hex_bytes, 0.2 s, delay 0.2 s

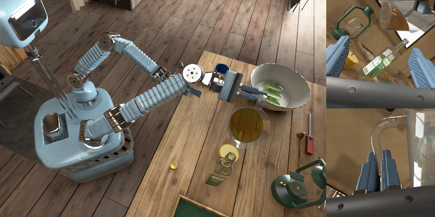R 318 483 367, 90 -8 -43, -29 64 -71, 10. L 150 683 534, 67 -26 -70, -67 -63 -40, 94. Camera 869, 3 84 55, 100 -3 0

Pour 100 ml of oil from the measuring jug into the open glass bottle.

800800800800800800FFF800800800800800800000
